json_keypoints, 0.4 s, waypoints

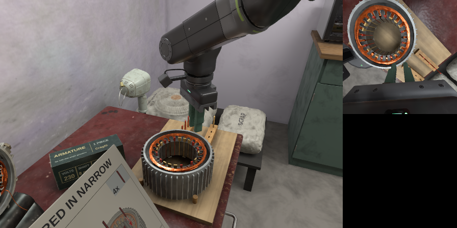R 537 -59 129, 0 1 -100, 98 -22 0, 18. Camera 143 311 495, 69 -50 -52, -59 -81 -1
{"arm": {"points": [537.1, -59.6, 248.9, 518.5, -54.5, 128.9, 555.6, -62.7, 128.8]}}

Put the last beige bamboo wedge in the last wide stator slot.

{"arm": {"points": [572.4, -144.9, 247.0, 559.4, -130.5, 127.1, 585.1, -158.5, 127.0]}}
